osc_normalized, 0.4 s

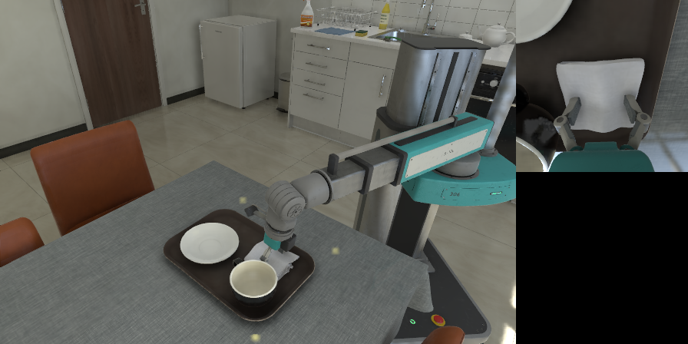R 334 -600 14, -9 -9 -99, -71 71 0, 61. Camera 951 -692 655, -85 7 -53, 7 100 1

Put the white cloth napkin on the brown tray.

[0.000, 0.000, 0.220, 0.000, 0.000, 0.000, -0.74]
